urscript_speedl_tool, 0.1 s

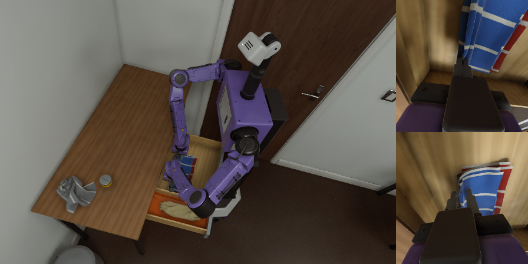R 64 1321 711, 0 100 0, 98 0 -19, 23. L 28 1322 532, 0 100 0, 98 0 -20, 3. Base. Camera 1365, 11 82 56, 99 -14 0

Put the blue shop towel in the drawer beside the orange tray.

speedl(in_tool([-0.003, -0.007, -0.012, 0.03, 0.02, -0.01]), a=5) # right
rq_move(182) # right
speedl(in_tool([0.006, -0.010, -0.007, 0.00, 0.00, 0.00]), a=5) # left
rq_move(183) # left
set_base([0.000, 0.000, 0.00])
